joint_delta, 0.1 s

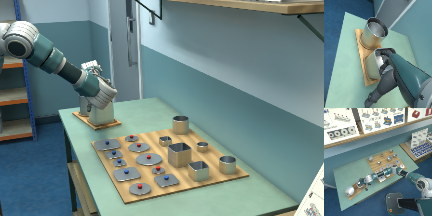R joints 24 44 -26 93 37 -74 31, 553 -285 918, -19 6 -98, 97 -14 -19, 96, tips 16 -27 116, 30 131 108, 5 60 120, -19 132 110, -28 36 54. Torso joints 826. Base. Camera -1221 -682 1510, 95 4 -32, 3 -100 -2

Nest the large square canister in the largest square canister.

R499500500498499502499500t500499500i504504497m499494497r497503498l500499501 B500500500
